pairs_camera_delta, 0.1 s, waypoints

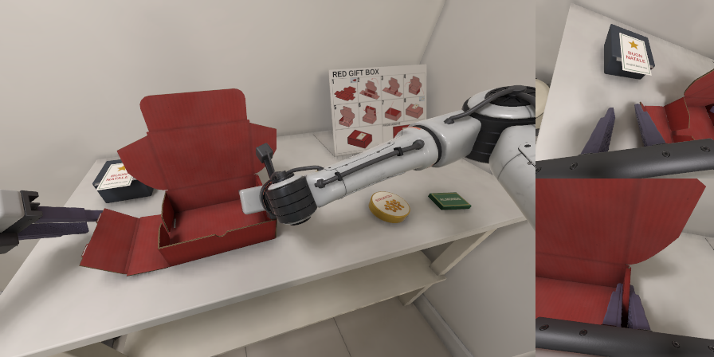R -22 40 550, -22 4 97, 96 -19 23, 9. L -397 97 447, 23 18 96, 84 -54 -10, 42. Base. Head -16 39. Camera 410, 0 -78 -63

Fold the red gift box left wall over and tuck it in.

R: position x=-1 y=+4 z=+3 rotation rx=-0.4 ry=+0.3 rz=+0.2 grip=-1 | L: position x=+19 y=+2 z=+10 rotation rx=+0.6 ry=+1.7 rz=-2.3 grip=+1 | base forward=+0 left=+0 turn_left=+0.0 | head pan=-0.4 tilt=+0.0
